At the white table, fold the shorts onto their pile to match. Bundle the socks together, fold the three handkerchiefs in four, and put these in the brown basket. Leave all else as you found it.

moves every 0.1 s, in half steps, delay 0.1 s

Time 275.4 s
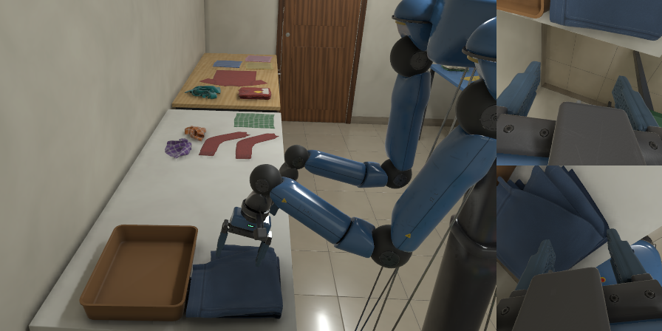C527 R519689538464593500551520583068e619649540 L497671462474596496596526496094e584643442

R498496501504498499503
R502500499500500500500 L502500499500500500500
hold
hold
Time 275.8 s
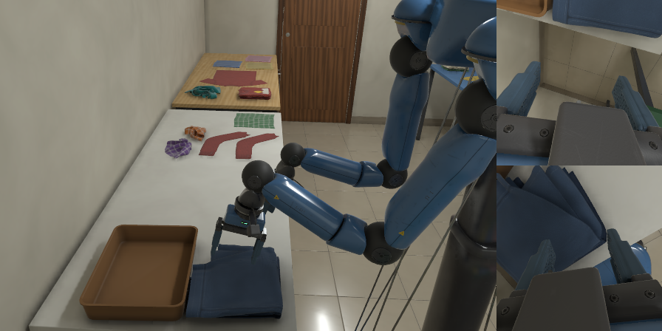C527 R518688539466594501548517586068e617649540 L495669461476597496597524496094e580642442

hold
hold
B500499500
B500497500
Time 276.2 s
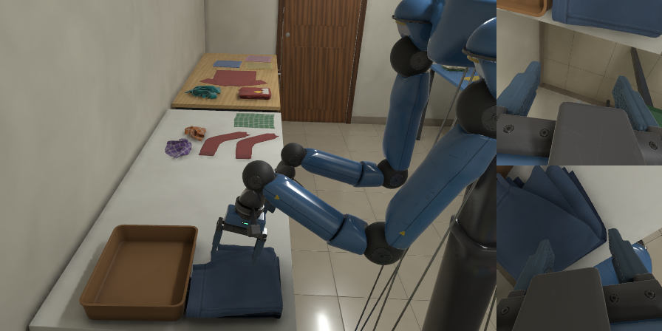C527 R518689539466594501548517586071e617649540 L495669461476597496597524496094e581642442

L500498500 B501493500
B501490500
R499500504 B501486500
R499500504 B502483500
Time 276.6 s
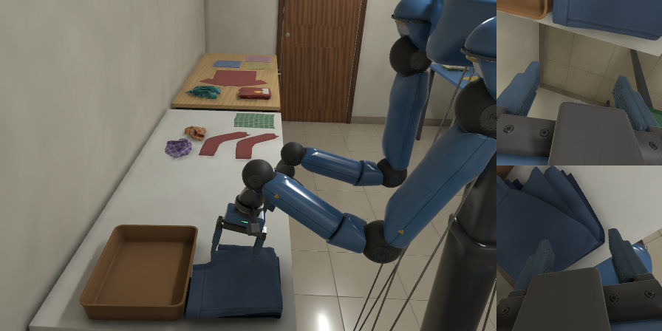C527 R518688541466594501548517586071e617649543 L495669463476597497597524496094e580642445

B502480500
B502477500
B503474500
B503471499
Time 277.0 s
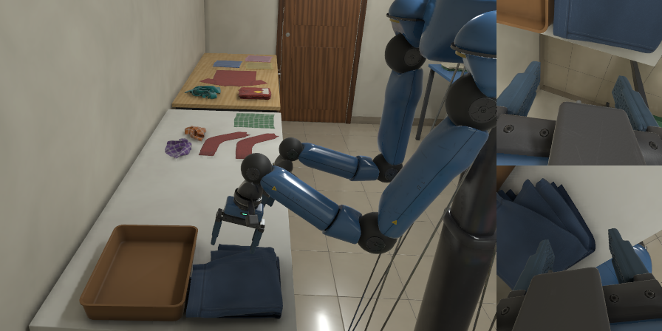C527 R517688550466594501549517586071e616649552 L494669472476597496597524496094e580642454

B503468499
B504465500
B504462500
B504459500
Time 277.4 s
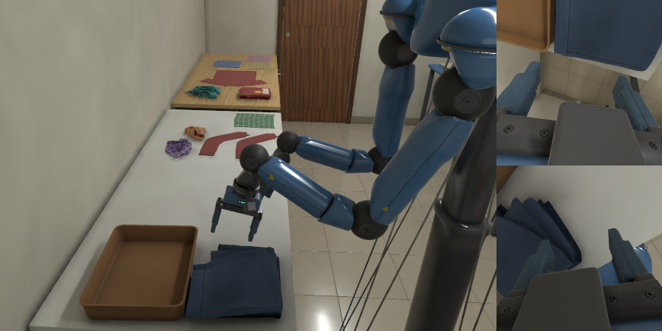C527 R516688564466594501549517586071e615649566 L493669487476597496597524496094e578642468

B504456500
B505454500
B505452499
B505450499
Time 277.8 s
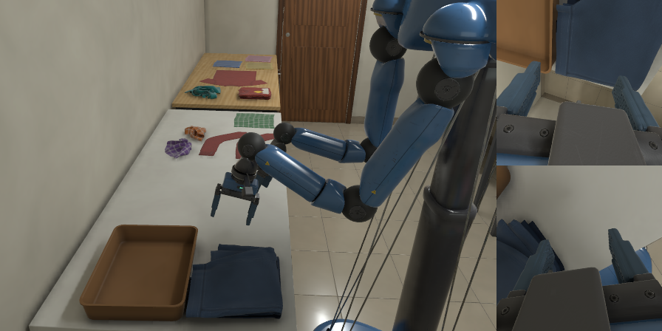C527 R515688584466594501549517586071e613649585 L492669506476597496597524496094e577642487

B505447500
B506445500
B506443500
B506442499
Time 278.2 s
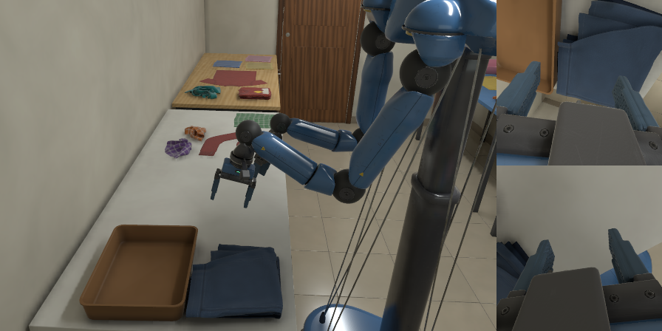C527 R513688607466594501549517586071e611649608 L490669529476597496597524496094e575642510

B506441499
B506439500
B506437500
B506436500
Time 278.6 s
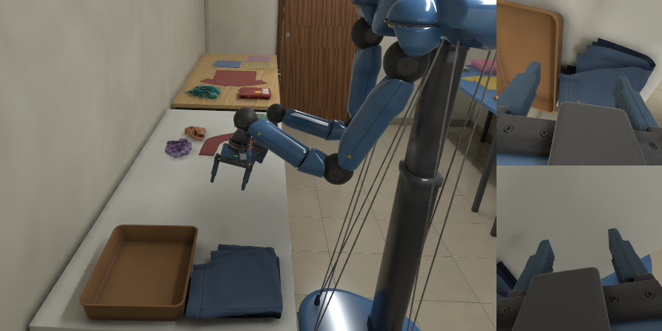C527 R511688634466594501549517586071e609649635 L487669556476597496597524496094e572642537

B507436499
B507435499
B507434500
B506434500
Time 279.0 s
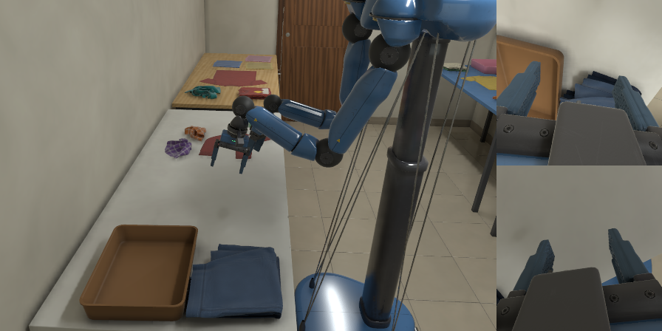C527 R509688663466594501549517585071e607649664 L485669586476597496597524495094e570642566

B507434500
B507434499
B507433499
B506434499
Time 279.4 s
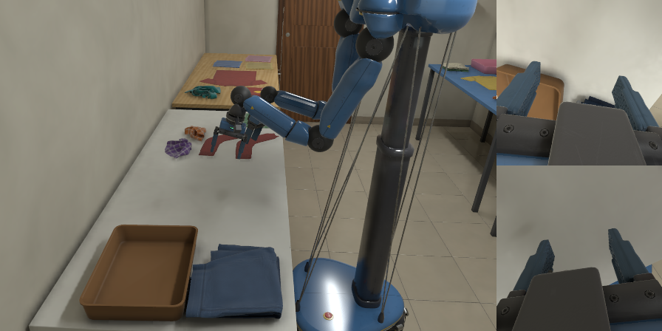C527 R506688693466594501549517585071e605649693 L483669615476597496597524495094e568642596

B507434500
B507435500
B506436500
B506437499
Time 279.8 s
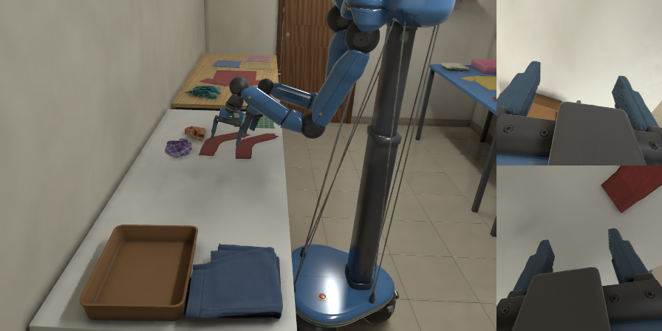C527 R504688722466594501549517585071e602649723 L480669645476597496597524495094e565642625

B506438499
B506439500
B506441500
B506443500
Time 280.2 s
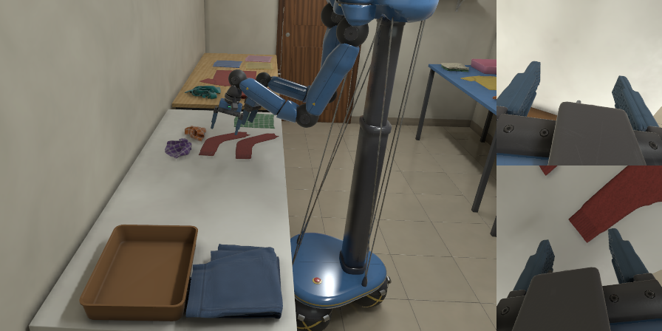C527 R502688750466594501549517585071e601649751 L478669673476597496597524495094e563642653

B506444499
B506446499
B505447500
B505450500
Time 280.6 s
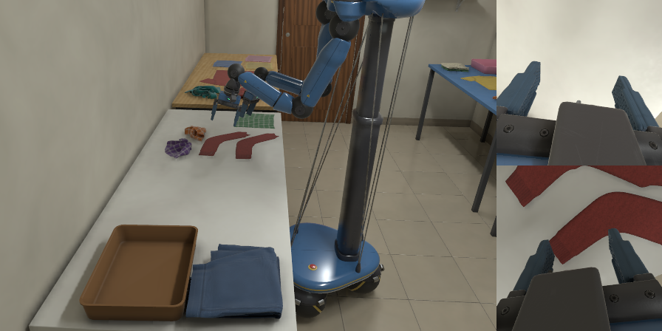C527 R500688776466594501550517585071e599649776 L476669698476597497597524495094e561642678

B505452500
B505455500
B504457500
B504460499
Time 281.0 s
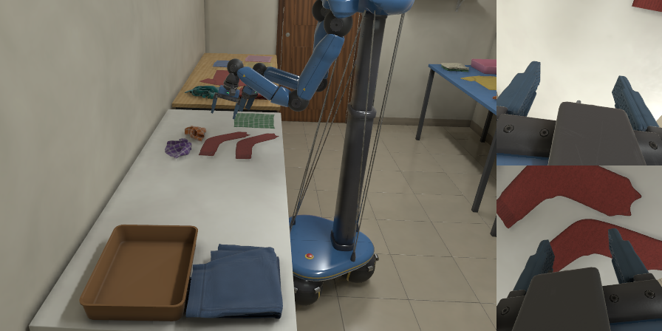C527 R499689797466594501549517585071e597649797 L475669720476597496597524495094e560642700

B504463499
B503466500
B503469500
B503471500
